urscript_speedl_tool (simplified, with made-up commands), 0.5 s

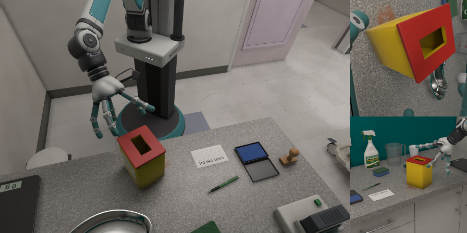R -139 499 431, 44 75 -50, -60 -17 -78, 148, tips 0 -82 147, 110 -36 132, 48 66 147, -48 66 147, -110 -36 131. Camera 680, 3 73 68, 100 -4 0

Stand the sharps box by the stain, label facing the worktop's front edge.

speedl(in_tool([-0.040, 0.025, -0.002, 0.26, 0.28, 0.52]), a=5)
rq_move(16)
set_thumb([0.000, 0.000, 0.000])
set_index([0.000, 0.000, 0.000])
set_middle([0.000, 0.000, 0.000])
set_ring([0.000, 0.000, 0.000])
set_little([0.000, 0.000, 0.000])
